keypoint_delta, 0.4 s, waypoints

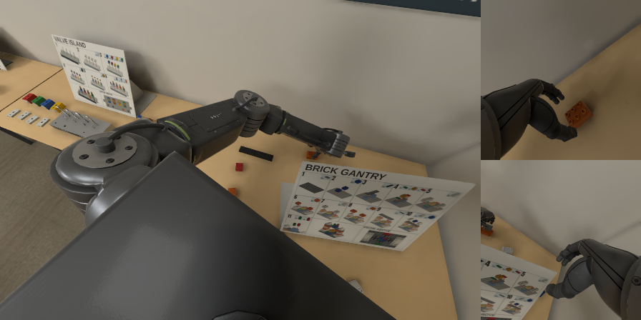R 523 295 110, 0 100 0, 46 0 89, 44, tips 13 11 104, 20 67 105, 6 67 105, -8 34 55, -18 33 50. L 315 591 370, -1 100 -1, -17 -1 -98, 54, tips 12 -6 105, 20 -72 105, 5 -72 105, -8 -34 55, -18 -33 50. Base. Camera 1421, 0 88 48, 100 0 0

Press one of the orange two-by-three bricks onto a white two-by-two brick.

R499500501498499495502499503t500500500i500500500r500500500l500500499 L501510497503500497501500507t500500500i500500500m500500500r500500500l500500499 B501500500
